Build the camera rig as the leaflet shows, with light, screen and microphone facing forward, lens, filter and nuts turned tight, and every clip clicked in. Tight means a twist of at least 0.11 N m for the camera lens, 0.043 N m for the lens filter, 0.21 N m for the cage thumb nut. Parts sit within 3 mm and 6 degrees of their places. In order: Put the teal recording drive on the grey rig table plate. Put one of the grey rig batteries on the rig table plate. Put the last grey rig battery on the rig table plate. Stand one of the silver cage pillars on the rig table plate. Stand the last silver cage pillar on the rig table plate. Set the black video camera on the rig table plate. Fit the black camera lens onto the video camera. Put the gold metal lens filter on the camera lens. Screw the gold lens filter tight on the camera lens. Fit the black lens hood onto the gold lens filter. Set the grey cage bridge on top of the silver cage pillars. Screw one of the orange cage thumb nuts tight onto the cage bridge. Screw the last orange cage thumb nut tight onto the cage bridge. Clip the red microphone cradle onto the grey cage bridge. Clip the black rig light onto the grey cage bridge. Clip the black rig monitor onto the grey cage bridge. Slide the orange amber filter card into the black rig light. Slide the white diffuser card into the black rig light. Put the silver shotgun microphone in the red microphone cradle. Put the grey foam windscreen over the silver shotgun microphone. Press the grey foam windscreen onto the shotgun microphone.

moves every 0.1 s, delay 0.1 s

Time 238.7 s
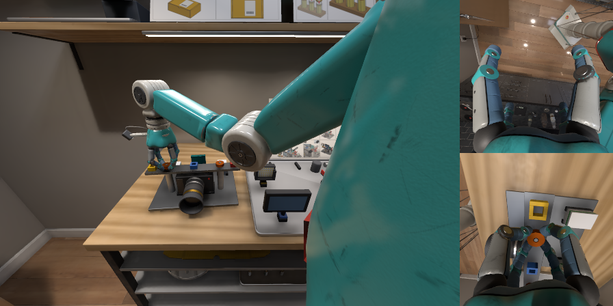C528 R449567354498600498574502567020t500483622i516500622m500516622r483500622e510531318 L387441176501600500558499581126t500573623i573500623m500427623r427500623e422422123 E445528

R501497499501551500500t500499500i501500500m500501500r499500500
R501498499501510500500t500498500i502500500m500502500r498500500
R501498499500466500500t500497500i503500500m500503500r497500500
R501498500500445500500t500496500i503500500m500504500r496500500
R500499500500440501500t500495500i506500500m500507500r494500500
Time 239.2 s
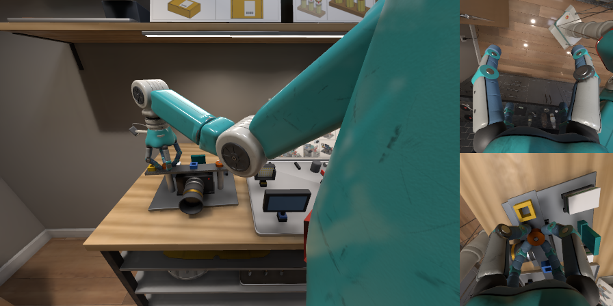C528 R449567354499600499571501570028t500478622i521500622m500520623r479500623e509531318 L387441176501600500558499581126t500573623i573500623m500427623r427500623e421422123 E445528

R500499499500440501500
R501499499500441500500
R501498500500441500500i502500501
R499499499499441500500i504500502
R499500499500441500500i505500502e507489517
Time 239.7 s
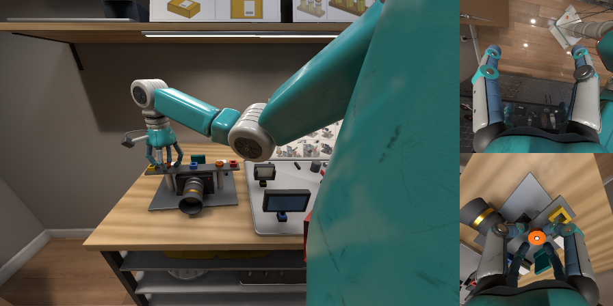C528 R449567355500600499469501595038t500474623i523500622m500526623r474500623e514527326 L387441176501600500558499581126t500573623i573500623m500427623r427500623e421422123 E445528

R500500499500440500500t500499501
R501499500500440500500i505500502
R501498500500441500500i501500500
R500498500500441500500i499500500
R500498500500441500500i499500499
